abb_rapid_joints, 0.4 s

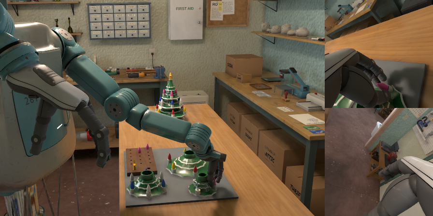R joints 48 67 -17 119 68 -96 33, 429 -371 413, 0 0 -100, 100 0 0, 96, tips 15 -12 123, 21 106 124, 4 106 125. L joints 46 -1 -13 35 -29 -79 92, 566 286 44, 0 0 -100, -25 -97 1, 18, tips 15 -30 124, 24 -64 125, 6 -63 125. Torso joints 509. Base. Camera 707 -797 619, -28 92 -28, 96 28 -2
T_ROB_R: MoveAbsJ [48.0,67.2,-16.5,119.0,67.6,-95.8,33.0], vmax, fine, tool0;
T_ROB_R: g_MoveTo 96.0;
T_ROB_R: Set_thumb [15.0,-12.0,123.1];
T_ROB_R: Set_index [21.2,105.6,124.3];
T_ROB_R: Set_middle [4.0,106.3,125.3];
T_ROB_L: MoveAbsJ [46.1,-1.3,-13.3,35.4,-28.8,-78.8,91.8], vmax, fine, tool0;
T_ROB_L: g_MoveTo 18.3;
T_ROB_L: Set_thumb [14.9,-30.2,124.2];
T_ROB_L: Set_index [23.8,-63.5,125.0];
T_ROB_L: Set_middle [6.4,-63.4,125.0];
Set_torso [509.4];
Set_base [0.0,0.0,0.0];

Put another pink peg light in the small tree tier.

T_ROB_L: MoveAbsJ [42.5,-0.1,-12.8,48.2,-28.3,-86.2,86.7], vmax, fine, tool0;
T_ROB_L: g_MoveTo 19.4;
T_ROB_L: Set_thumb [15.0,-29.7,124.2];
T_ROB_L: Set_index [23.7,-64.4,125.0];
T_ROB_L: Set_middle [6.3,-63.5,125.1];
Set_base [-0.1,0.2,0.0];
